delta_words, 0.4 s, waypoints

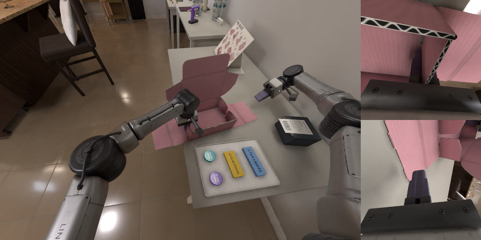R 421 457 472, -75 61 -25, -58 -79 -19, 0. L 26 506 326, 0 100 0, -95 0 -31, 3. Base. Head -22 55. Camera 532, 0 81 58, 100 0 0

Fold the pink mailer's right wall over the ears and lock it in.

R right 2 down 13 near 1 L left 1 down 9 near 1 tipright 2 close 3 B500500500
